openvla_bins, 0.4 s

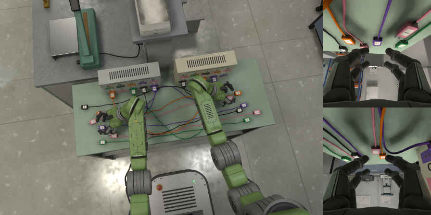R 341 -63 1160, 73 11 68, -9 -96 25, 36, tips 19 -26 146, 18 26 147, -18 26 147, -18 -26 147. L -288 87 1119, -71 36 61, 27 93 -24, 36, tips 19 26 146, 18 -26 146, -18 -26 147, -18 26 147. Base. Camera 2014, 0 -25 -97

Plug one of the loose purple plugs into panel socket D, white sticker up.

134 131 134 128 129 130 74 128 128 128 128 128 128 128 128 128 128 128 128 126 129 132 128 132 136 72 128 128 128 128 128 128 128 128 128 128 128 128 128 128 128
